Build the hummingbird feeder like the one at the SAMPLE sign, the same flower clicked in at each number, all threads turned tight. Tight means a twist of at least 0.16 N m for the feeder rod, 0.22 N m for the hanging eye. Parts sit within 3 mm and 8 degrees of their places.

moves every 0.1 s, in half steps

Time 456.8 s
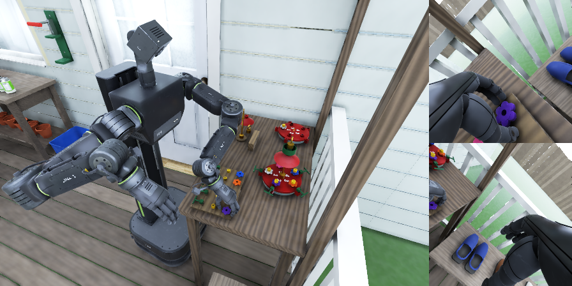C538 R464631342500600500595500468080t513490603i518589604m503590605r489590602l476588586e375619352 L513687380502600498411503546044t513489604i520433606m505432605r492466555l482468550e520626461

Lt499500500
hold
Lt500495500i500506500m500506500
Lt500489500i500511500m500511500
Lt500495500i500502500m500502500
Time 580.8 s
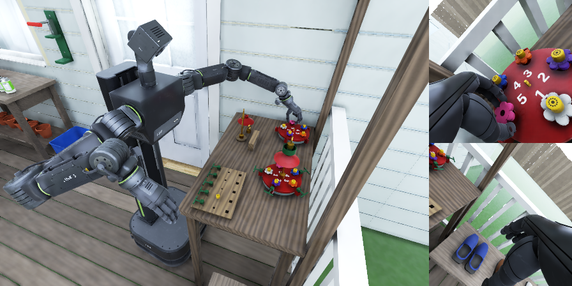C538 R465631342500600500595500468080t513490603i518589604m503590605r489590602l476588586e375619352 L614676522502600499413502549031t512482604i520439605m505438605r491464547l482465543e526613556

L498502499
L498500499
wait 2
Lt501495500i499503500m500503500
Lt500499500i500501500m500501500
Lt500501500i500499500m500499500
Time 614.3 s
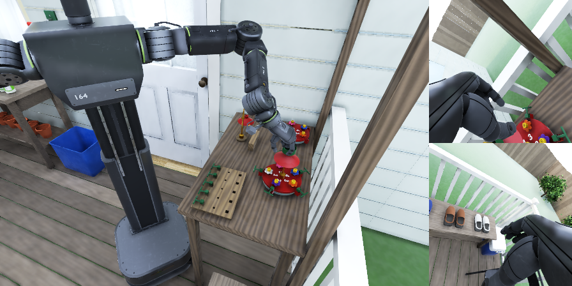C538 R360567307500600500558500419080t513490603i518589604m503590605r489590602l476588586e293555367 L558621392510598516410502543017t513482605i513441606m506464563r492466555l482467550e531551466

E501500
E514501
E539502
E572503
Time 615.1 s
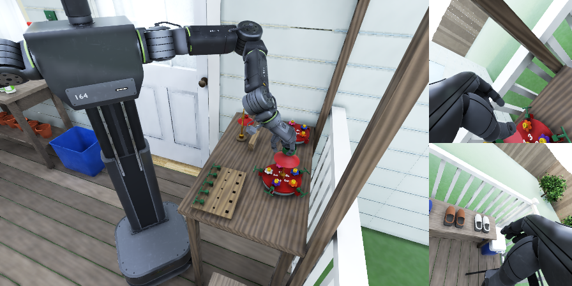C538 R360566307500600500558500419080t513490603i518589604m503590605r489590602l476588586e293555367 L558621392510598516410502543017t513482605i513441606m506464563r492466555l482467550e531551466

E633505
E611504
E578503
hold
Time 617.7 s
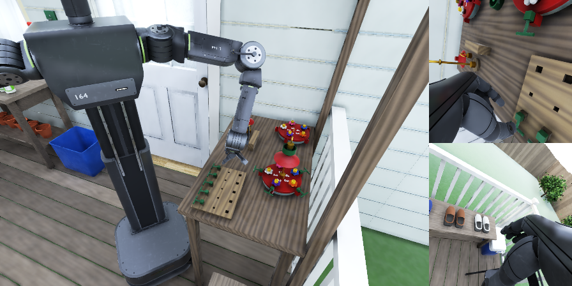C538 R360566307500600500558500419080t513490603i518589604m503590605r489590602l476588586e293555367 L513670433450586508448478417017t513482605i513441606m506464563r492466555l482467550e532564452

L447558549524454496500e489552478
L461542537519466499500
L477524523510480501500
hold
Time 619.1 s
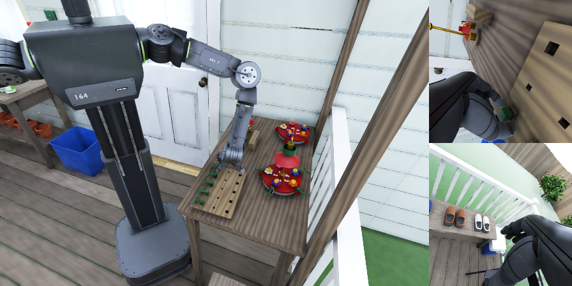C538 R360567307500600500558500419080t513490603i518589604m503590605r489590602l476588586e293555367 L507685438449586507466488407017t513482605i513441606m506464563r492466555l482467550e529577445

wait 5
L501500502
hold
hold
hold
Lt500495500i500506500
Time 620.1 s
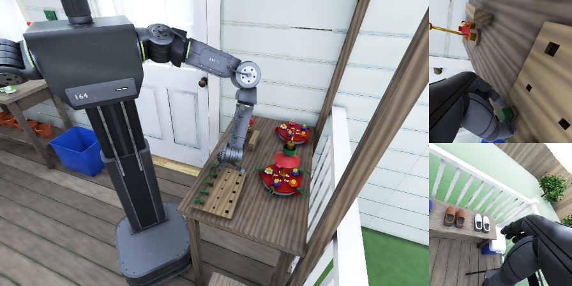C538 R360567307500600500558500419080t513490603i518589604m503590605r489590602l476588586e293555367 L507685438449586507466488407017t513482605i513441606m506464563r492466555l482467550e529577445

hold
Lt500495500i500506500
Lt500495500i501506500
Lt500496500i501506500
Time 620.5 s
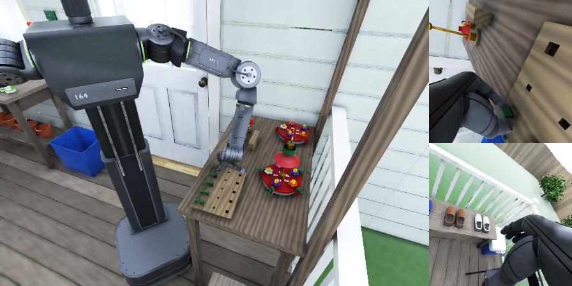C538 R360567307500600500558500419080t513490603i518589604m503590605r489590602l476588586e293555367 L507685438449586507466488407007t513476605i513448606m506464563r492466555l482467550e529577445

Lt500495500
Lt500497499i500504499
Lt500493498i501508497m500500498r500500499l500500499
Lt500491497i501510496m500500497r500500497l500500498
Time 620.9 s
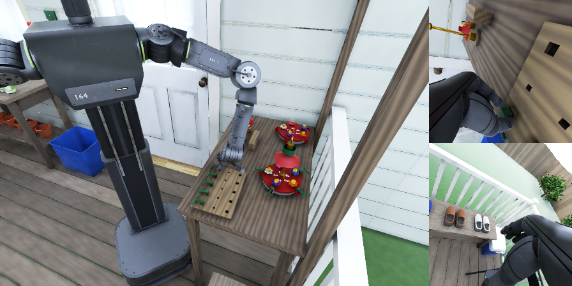C538 R360567307500600500558500419080t513490603i518589604m503590605r489590602l476588586e293555367 L507685438449586507466488407004t513474605i513451606m506464562r492466555l482467550e529577445

Ll501500498
L499486502t501490497i502510497m500500497r500500498l501500498
L500458500500502500500r500500498l501500498
L516442500500516500500m500500497r500500498l500500498
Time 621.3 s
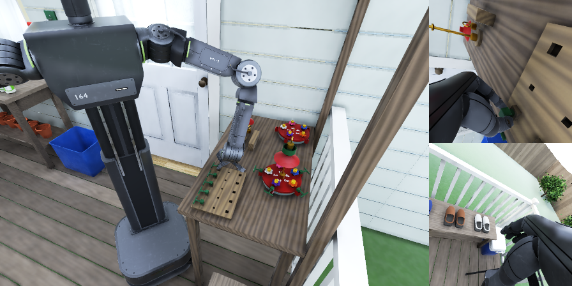C538 R360567307500600500558500419080t513490603i518589604m503590605r489590602l476588586e293555367 L508682438449586507466488407003t513473604i514451606m506463559r492466552l483467547e530575446

L545446502500540500500
L571462506502562501500m500500497r500500498l500500498e509468505
L584472505502576501500e507476498
L588478504502582501500m500500498r500500498l500499498e506476502
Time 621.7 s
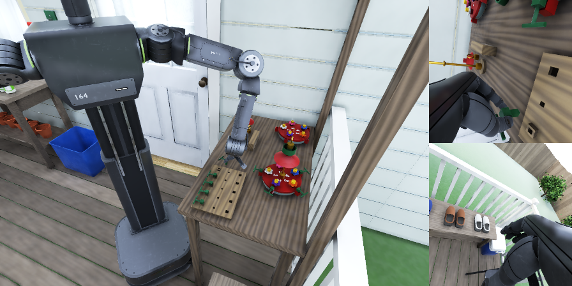C538 R360567307500600500558500419080t513490603i518589604m503590605r489590602l476588586e293555367 L518674439454586523438487422003t513473604i514451606m506463555r492466550l482467545e531569449

L588478504500582500500e504480507
L580482504501574498500m500499498r500499498
L567484506501562498500
L546490505502544499500
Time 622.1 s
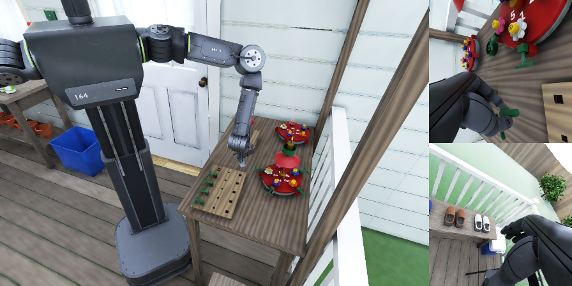C538 R360567307500600500558500419080t513490603i518589604m503590605r489590602l476588586e293555367 L533671440469586541410487458004t513473604i514451606m506463553r492466548l482466543e532565451

L524494503
Lr499499499l500499499
hold
hold
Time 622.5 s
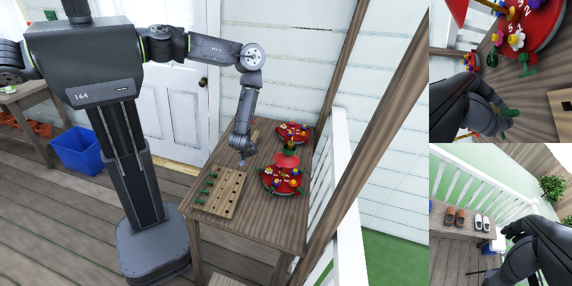C538 R360567307500600500558500419080t513490603i518589604m503590605r489590602l476588586e293555367 L537670440473585545406488467004t513473604i514451606m506462553r491465547l482465543e532565452

hold
B499502500
B495509500
B489518500
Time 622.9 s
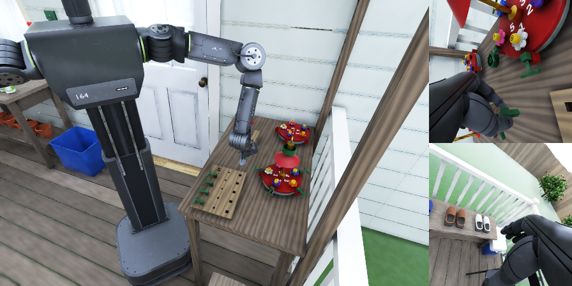C538 R360567308500600501558501419080t513490603i518589604m503590605r489590602l476588586e294555369 L538670442474585545406488467004t513473604i514451606m506462553r491465547l482465542e533565453

B483527499
B477536499
B473544499
B470549500
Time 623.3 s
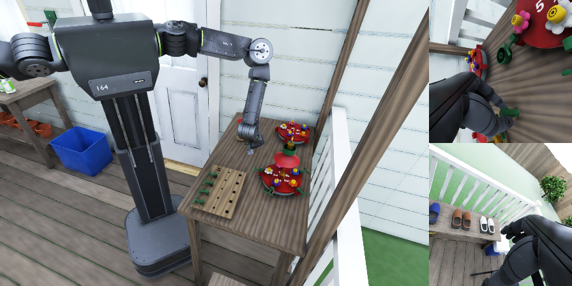C538 R371566326500600500558500418080t513490603i518589604m503590605r489590602l476588586e303555384 L549670459473585545406488467004t513473604i514451606m506462553r491465547l482465542e543565468

B467553499
B465556499
B465556499
B466555499
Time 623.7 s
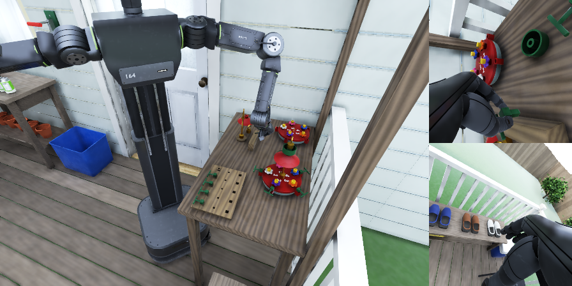C538 R387566350500600500558500418080t513490603i518589604m503590605r489590602l476588586e318555407 L564670483473585545406488468004t513473604i514451606m506462553r491465547l482465542e558565491

B467553499
B470549499
B473543500
B478536500
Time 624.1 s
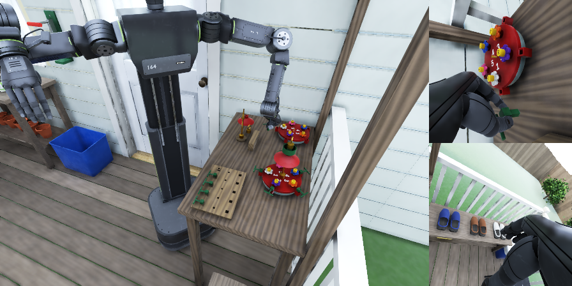C538 R400566371499600500558500418080t513490603i518589604m503590605r489590602l476588586e331555429 L578670503473585545406488468004t513473604i514451606m506462553r491465547l482465542e571565512

B483528500
Lt502491498r500499500 B488519499
B494509499
hold
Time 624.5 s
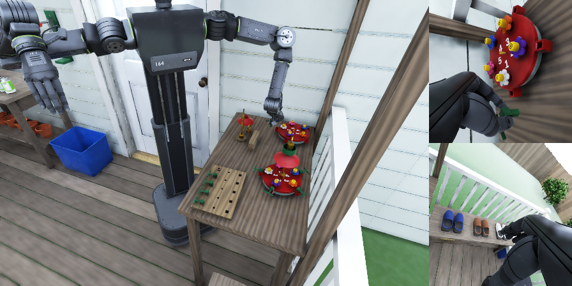C538 R404566378500600500557500418080t513490603i518589604m503590605r489590602l476588586e337555438 L582670510473585545406488468004t513473605i514451606m506462553r491464547l482465542e577565520

hold
hold
hold
hold
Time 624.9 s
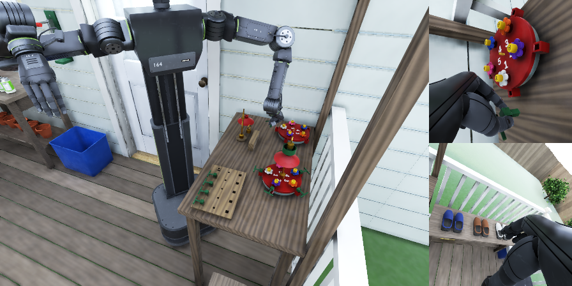C538 R403567376500600501557501418080t513490603i518589604m503590605r489590602l476588586e337555437 L581670508474585545406488468004t513473605i514451606m506462553r491464547l482465542e577565520

hold
hold
hold
L498498499
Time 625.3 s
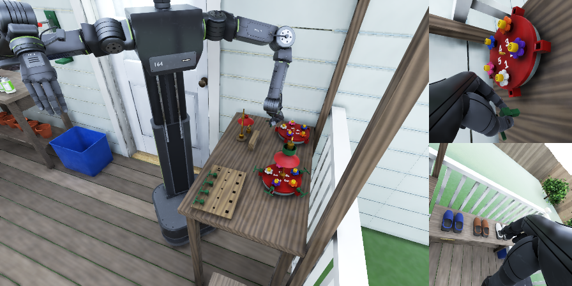C538 R404566377500600500557500418080t513490603i518589604m503590605r489590602l476588586e337555437 L581670509474585545406488468004t513473605i514451606m506462553r491464547l482465542e577565520

hold
hold
L515496481499512504500
L531494455497526510500
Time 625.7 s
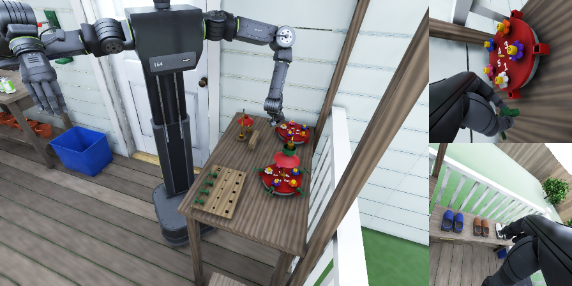C538 R403566377500600500557500418080t513490603i518589604m503590605r489590602l476588586e337555437 L583670507474585546405486472004t513473605i514451606m506462553r491464547l482465542e577564520

L552492425498542516500e500502484
L565490408497552520500e501502475
L576490403498560522500e500504471
L582490406499566520500e499506473
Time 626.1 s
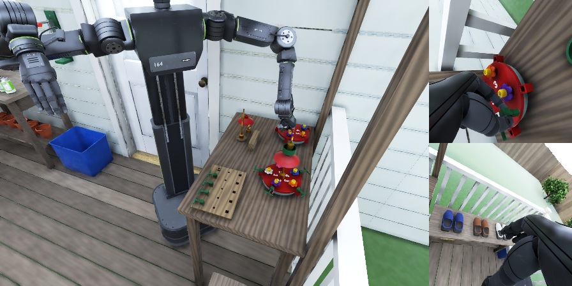C538 R403567377500600500557500418080t513490603i518589604m503590605r489590602l476588586e337555437 L595668491479582553404474504004t513473605i514451606m506462553r491464547l482465542e577565515

L584490428501572513500e499504479
L584490450500576506500e500500494
L582490481499578502500e501498521
L581490508499578498500
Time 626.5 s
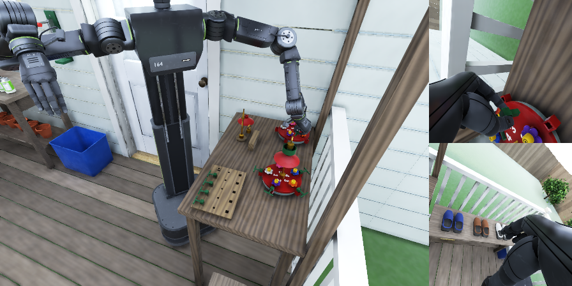C538 R403567377500600500557500418080t513490603i518589604m503590605r489590602l476588586e337555438 L611667482501581558417468546004t513473605i514451606m506462553r491464547l482465542e577565514

L580490541497578495500
L578490563493576494500
L575496589488572491500
L565502603483566487500
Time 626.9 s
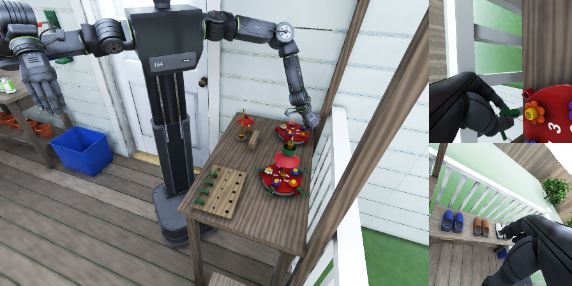C538 R404566377500600500557500418080t513490603i518589604m503590605r489590602l476588586e337555438 L626666493530583547445475580004t514474605i514451606m506462553r491464547l482465542e577563526

L545504593484550489500
L527504569489536495500
L517502550493524496500
L516502542493520496500
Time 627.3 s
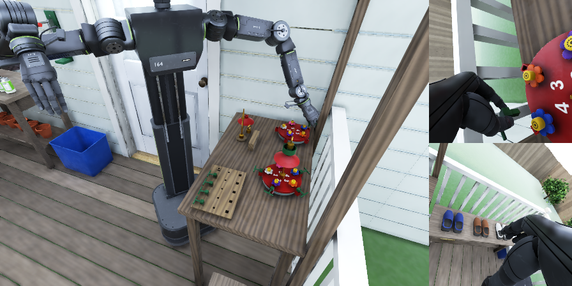C538 R404566377500600500557500418080t513490603i518589604m503590605r489590602l476588586e337555437 L632667505543584533463483591004t514474605i514451606m506462553r491464547l482465542e575562536

L516502540493518496500
L516506540494518498500
L515520537494516498500
L510534532496514499500
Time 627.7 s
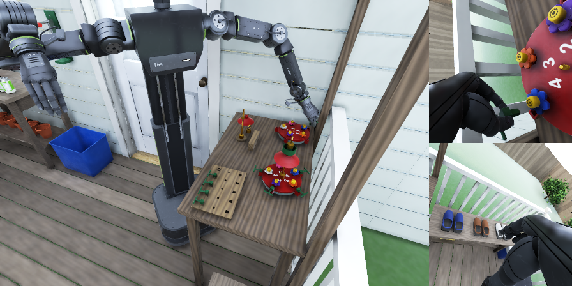C538 R404566377500600500557500418080t513490603i518589604m503590605r489590602l476588586e337555437 L636669511547584525473487595004t514474605i514451606m506462553r491464547l482465542e573565539

L503530519
hold
hold
hold
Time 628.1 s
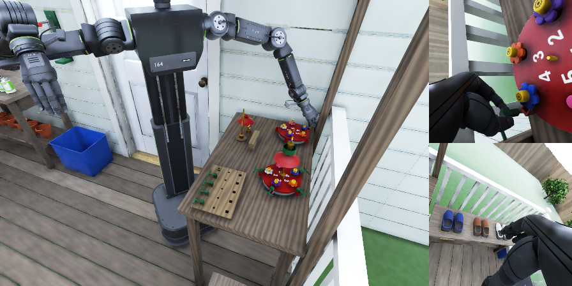C538 R404567377500600500557500418080t513490603i518589604m503590605r489590602l476588586e337555437 L636672512548584524475487596004t514474605i514451606m506462553r491464547l482465542e573569538

hold
hold
L499500502498500499500
L498510499494498498500
L498522499492496498500
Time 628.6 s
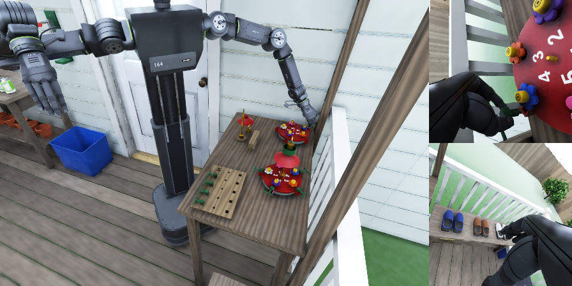C538 R404566377500600500557500418080t513490603i518589604m503590605r489590602l476588586e337555437 L636673512548585522475489596004t514474605i514451606m506462553r491464547l482465542e572570538

L498526499
L499520502
L499512502
hold
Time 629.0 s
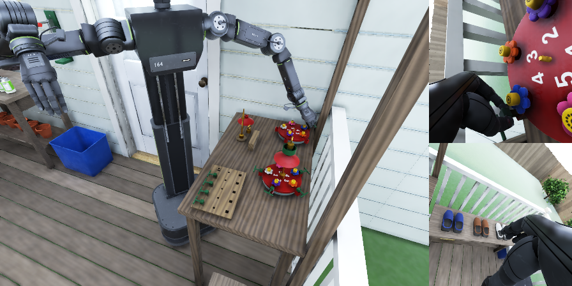C538 R404566377500600500557500418080t513490603i518589604m503590605r489590602l476588586e337555437 L636677512548585521474491596004t513474605i514452606m506462553r491464547l482465542e572574536

L498500501
hold
hold
L499510502
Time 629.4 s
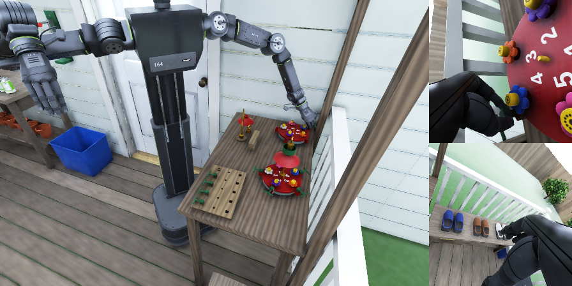C538 R404566377500600500557500418080t513490603i518589604m503590605r489590602l476588586e337555437 L636677512548585521474491596004t513474605i514452606m506462553r491464547l482465542e572574536

L499522502
L498520501
L498510499
hold
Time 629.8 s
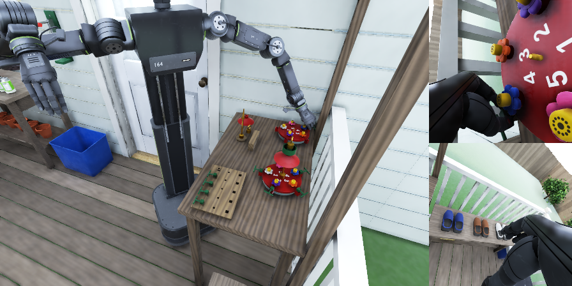C538 R404566377500600500557500418080t513490603i518589604m503590605r489590602l476588586e337555437 L636680512548585521474491596004t513474605i514452606m506462553r491464547l482465542e571578534

hold
hold
Lt501495499i500505499
Lt500499500i500500501
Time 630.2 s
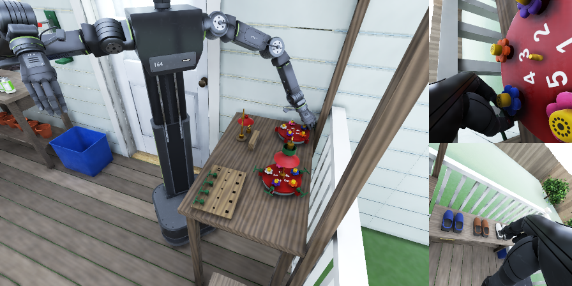C538 R404566377500600500557500418080t513490603i518589604m503590605r489590602l476588586e337555437 L636680512548585521474491596005t513474605i514452606m506462553r491464547l482465542e571578534

Lt500501500i500499500
L499498502t500501499i500498499
L499498502t500502500i500498499
Lt501502500i500497500
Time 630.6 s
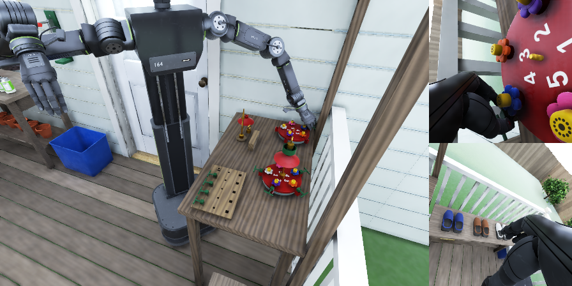C538 R404566377500600500557500418080t513490603i518589604m503590605r489590602l476588586e337555437 L636680512548585521474491596008t513477605i514450606m506462553r491464547l482465542e571578534

Lt500507500i499490500m500501503r500501503l500501503
Lt500505500
Lt499502500m500500505r500502506l500501505
Lm500500505r500500503l500501502
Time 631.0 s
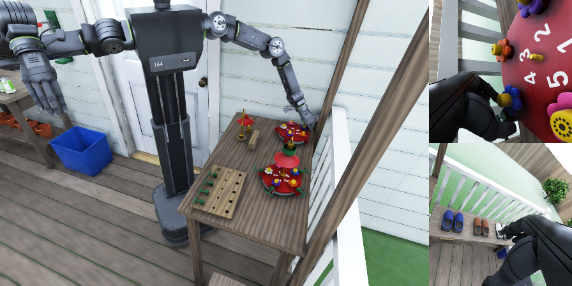C538 R404566377500600500557500418080t513490603i518589604m503590605r489590602l476588586e337555437 L636680512548585521474491596017t513481605i513440606m506463557r492466552l482467547e571578534

Lm499500505r500500503l500500501
Lm499500504r500500502l501500501
Lm500500502
L498498501m500500501
L497480497500496500500r500500501l500500501
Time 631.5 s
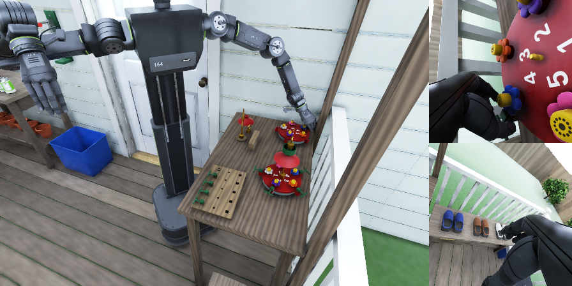C538 R404566377500600500557500418080t513490603i518589604m503590605r489590602l476588586e337555437 L636680512548585521474491596017t513481605i513440606m505464562r492466554l482467548e571578534

L491450489502492501500l500500501
L485438479503486503500l500500501
L477452469504484507500r500501501l500500501
L473474464506482510500
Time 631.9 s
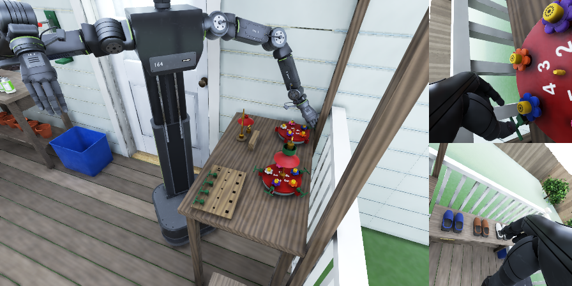C538 R404566377500600500557500418080t513490603i518589604m503590605r489590602l476588586e337555437 L634672509546585526467489594017t513481605i513440606m505464562r492466555l482467549e573568538

L471486463508480510500
L473490464510478509500
L472490465509478511500
L466492458509470513500
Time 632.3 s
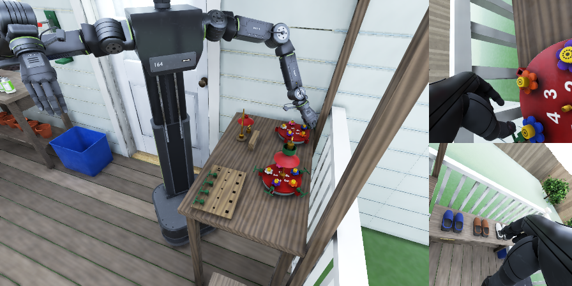C538 R404567377500600500557501418080t513490603i518589604m503590605r489590602l476588586e337555437 L629670502537586536456482588017t513481605i513440606m505464562r492467556l482467550e575564534

L447492436513454520500
L426494420514436526500
L409500421507424529500
L402504440498418524500
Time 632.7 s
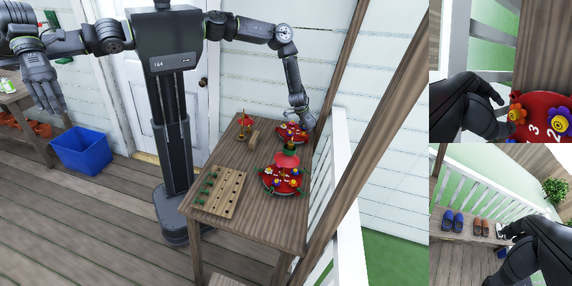C538 R404566377500600500557500418080t513490603i518589604m503590605r489590602l476588586e337555437 L617669490510587549432470567017t513481605i513440606m505464562r492467556l482467550e577564526

L403506467491414516500
L404508496487412511500e500502492
L406508524485412508500
L407508551483412502500
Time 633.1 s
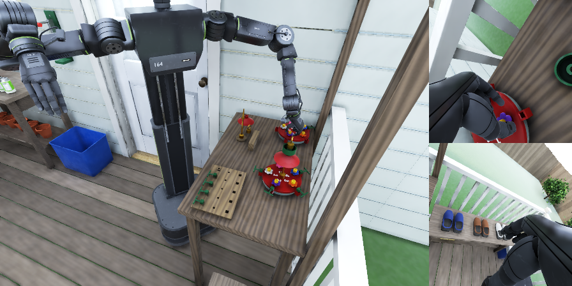C538 R403566377500600500557500418080t513490603i518589604m503590605r489590602l476588586e337555438 L599670487478589539409466526017t513481605i513440606m505464562r492467556l482467550e577565524

L409508581484414489500
L414510603485418477500
L419510615489424470500
L427510609492434469500
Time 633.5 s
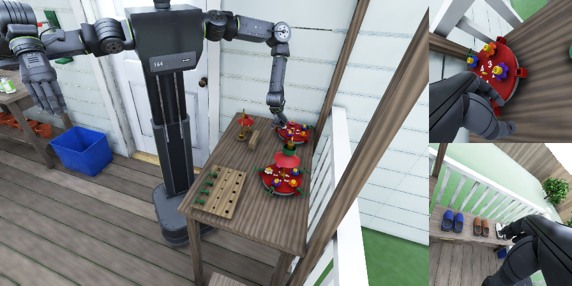C538 R403566377500600500557500418080t513490603i518589604m503590605r489590602l476588586e337555438 L583672502473595517405477480017t513481605i513440606m505464562r492467556l482467550e575563534

L440508589497448474500
L458506563498464483500
L478504535500480492500
hold
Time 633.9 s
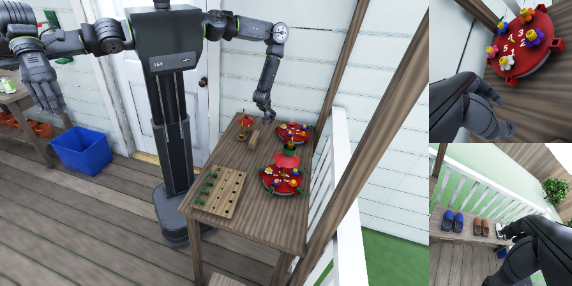C538 R403566377500600500557500418080t513490603i518589604m503590605r489590602l476588586e337555437 L575673515482598509411488456017t513481605i513440606m505464562r492467556l482467550e574564537

hold
hold
hold
B502497500
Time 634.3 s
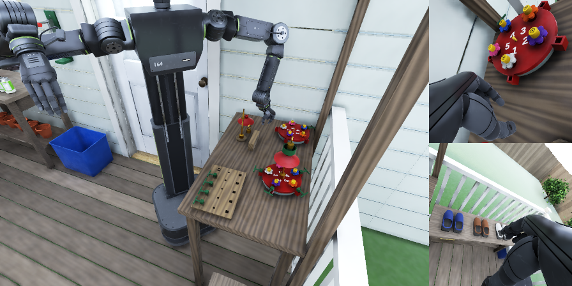C538 R403566377500600500557500418080t513490603i518589604m503590605r489590602l476588586e337555437 L574674515482598509411488455017t513481605i513440606m505464562r492467556l482467550e574564537

B507491500
B513483500
L495496495501500498500 B519475500
B525468500
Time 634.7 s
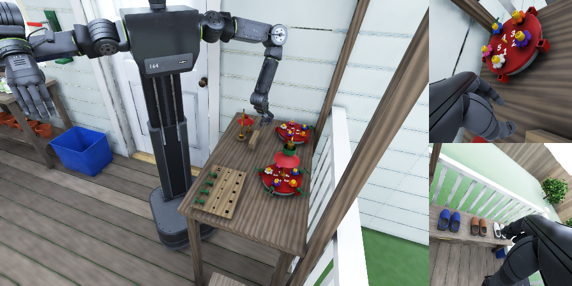C538 R399566369500600500557500418080t513490603i518589604m503590605r489590602l476588586e333555430 L570674506482598509411488455017t513481605i513440606m505464562r492467556l482467550e570564529

B530462500
B534456500
B537452501
B539449501
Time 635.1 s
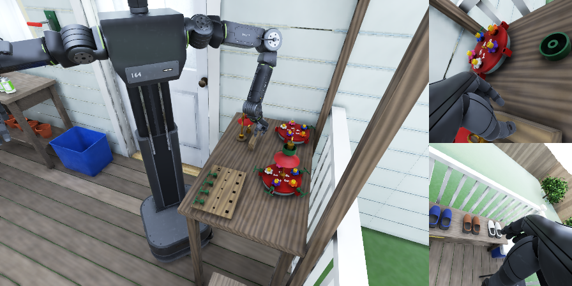C538 R388566346500600500558500418080t513490603i518589604m503590605r489590602l476588586e322555409 L558674484483598509411489455017t513481605i513440606m505464562r492467556l482467550e560564508

B541447500
B542446500
B542446500
B540448500
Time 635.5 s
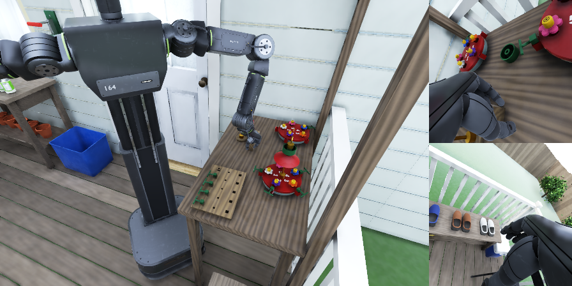C538 R374567319500600500558501418080t513490603i518589604m503590605r489590602l476588586e309555383 L545673457483598509411489455017t513481605i513440606m505464562r492467556l482467550e546564482

B538451501
L501500504 B536454501
B532458500
B527464500
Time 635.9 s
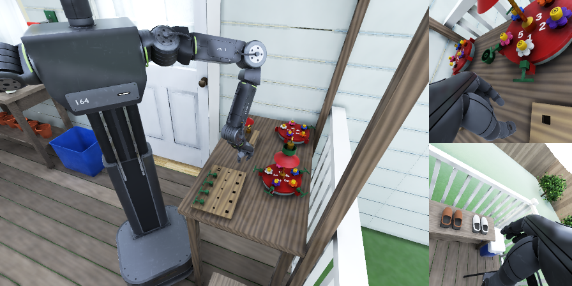C538 R363567297500600501558501418080t513490603i518589604m503590605r489590602l476588586e297555360 L533673435483598509411489455017t513481605i513440606m505464562r492467556l482467550e534564460

B522471500
B517478500
B512486500
B506494500
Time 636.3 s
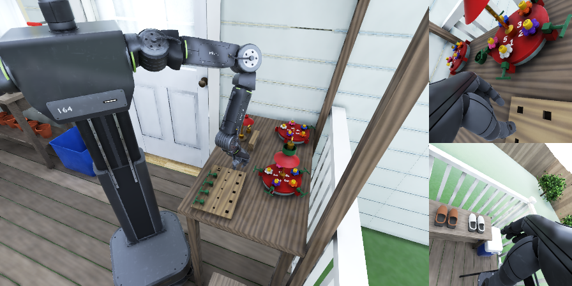C538 R358567287500600501558500418080t513490603i518589604m503590605r489590602l476588586e292555348 L528673426483598509411489455017t513481605i513440606m505464562r492467556l482467550e529564448

hold
hold
hold
hold
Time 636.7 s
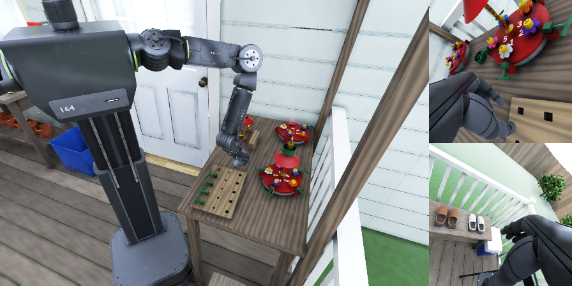C538 R359566288500600500558500418080t513490603i518589604m503590605r489590602l476588586e291555348 L529674427483598509411488455017t513481605i513440606m505464562r492467556l482467550e529564448

hold
hold
hold
hold
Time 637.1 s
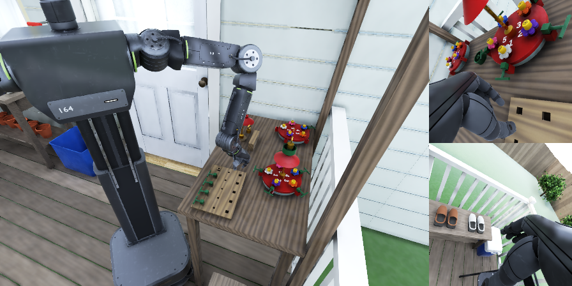C538 R358567287500600500558501418080t513490603i518589604m503590605r489590602l476588586e292555348 L529673426483598509411489455017t513481605i513440606m505464562r492467556l482467550e529564448

L479502502507484504500
L454506502514464510500
L432510500520446516500
L421512501525438521500
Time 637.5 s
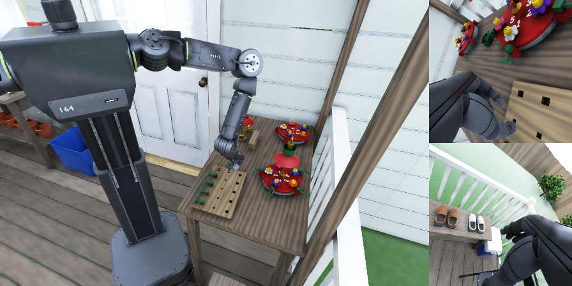C538 R358566288500600500558500418080t513490603i518589604m503590605r489590602l476588586e292555348 L520675426474596512425488435017t513481605i513440606m505464562r492467556l482467550e529567444

L415514501524432527500
L415514501521432529500
L427510503515440527500
L441508504511454522500
